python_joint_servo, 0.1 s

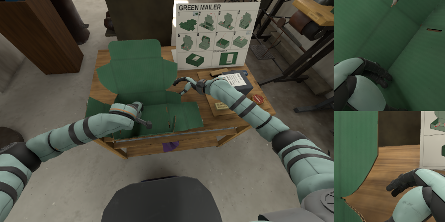R joints 39 45 -30 93 83 -40 53, 587 -127 43, -4 81 -59, 100 1 -5, 63, tips 13 1 104, 18 77 106, 4 77 105. L joints 53 37 -57 118 51 -104 100, 475 56 14, -1 0 -100, -99 17 1, 50, tips 12 -10 104, 18 -75 105, 3 -70 104. Torso joints 144. Base. Head -8 46. Camera 201 -12 534, 48 -10 -87, -13 -99 4
right.servo_j([0.680, 0.785, -0.521, 1.622, 1.442, -0.703, 0.928])
right.gripper.move(0.063)
right.move_thumb(0.013, 0.001, 0.104)
right.move_index(0.018, 0.077, 0.106)
right.move_middle(0.004, 0.077, 0.105)
left.servo_j([0.926, 0.641, -0.994, 2.054, 0.884, -1.816, 1.743])
left.gripper.move(0.050)
left.move_thumb(0.012, -0.010, 0.104)
left.move_index(0.018, -0.075, 0.105)
left.move_middle(0.003, -0.070, 0.104)
torso.move(0.144)
base.move(0.000, 0.000, 0.000)
head.move(-0.139, 0.802)

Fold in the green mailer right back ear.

right.servo_j([0.643, 0.771, -0.517, 1.678, 1.473, -0.692, 1.017])
right.gripper.move(0.061)
right.move_thumb(0.013, 0.002, 0.105)
right.move_index(0.018, 0.076, 0.106)
right.move_middle(0.004, 0.076, 0.105)
left.servo_j([0.925, 0.637, -1.001, 2.030, 0.901, -1.806, 1.731])
left.gripper.move(0.052)
left.move_thumb(0.012, -0.008, 0.104)
left.move_index(0.018, -0.072, 0.105)
left.move_middle(0.003, -0.072, 0.105)
torso.move(0.143)
head.move(-0.136, 0.801)
